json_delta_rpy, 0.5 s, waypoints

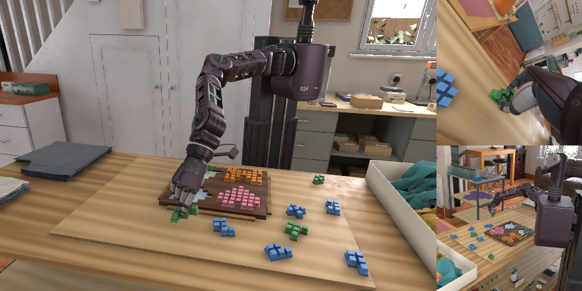R 457 -644 92, -15 -22 -97, 83 -56 0, 17, tips 13 19 104, 12 57 105, 6 38 53, -9 35 47, -18 35 43. Base. Camera 943 -795 444, -84 40 -36, 41 91 3

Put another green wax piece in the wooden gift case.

{"arm": {"position": {"x": -0.8, "y": -0.9, "z": -0.5}, "rotation": {"roll": 0.0, "pitch": -0.1, "yaw": 0.0}, "grip": 0.02, "thumb": {"thumb_x": 0.9, "thumb_y": 11.6, "thumb_z": -2.2}, "index": {"index_x": 1.6, "index_y": -11.8, "index_z": -2.9}, "middle": {"middle_x": 0.0, "middle_y": -0.5, "middle_z": 0.7}, "ring": {"ring_x": -0.2, "ring_y": 0.2, "ring_z": -0.4}, "little": {"little_x": 0.3, "little_y": 0.0, "little_z": 0.2}}, "base": {"forward": 29.6, "left": 43.0, "turn_left": 0.1}}
